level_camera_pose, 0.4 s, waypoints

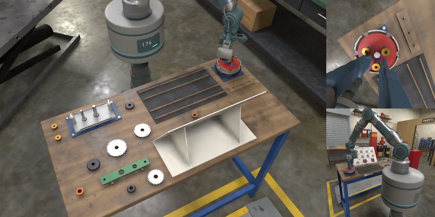R 308 1000 1159, 1 100 -1, -32 -1 -95, 25. Base. Camera 1084, -1 77 64, 100 1 0
R577750540501600499468499405025 B500500500

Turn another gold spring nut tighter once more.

R576746540501600499470500405025
